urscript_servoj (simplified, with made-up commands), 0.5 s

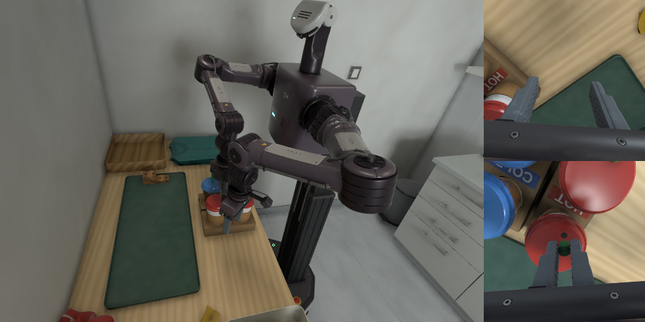R joints 99 -1 -109 103 -69 4 158, 341 71 191, 0 0 -100, -58 82 0, 13. L joints 110 73 -119 133 -74 -4 103, 352 264 223, 6 -6 -100, 70 71 0, 56. Torso joints 836. Base. Camera 515 817 838, -25 -80 -55, -97 24 9
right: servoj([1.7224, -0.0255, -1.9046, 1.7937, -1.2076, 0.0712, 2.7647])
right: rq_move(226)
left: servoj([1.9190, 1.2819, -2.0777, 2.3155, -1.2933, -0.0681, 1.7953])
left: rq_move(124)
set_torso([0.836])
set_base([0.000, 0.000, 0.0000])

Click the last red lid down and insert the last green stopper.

right: servoj([1.7212, -0.0172, -1.9078, 1.7979, -1.2057, 0.0680, 2.7601])
right: rq_move(235)
left: servoj([1.9167, 1.2745, -2.0755, 2.3177, -1.2919, -0.0684, 1.8047])
set_base([0.000, 0.000, 0.0003])
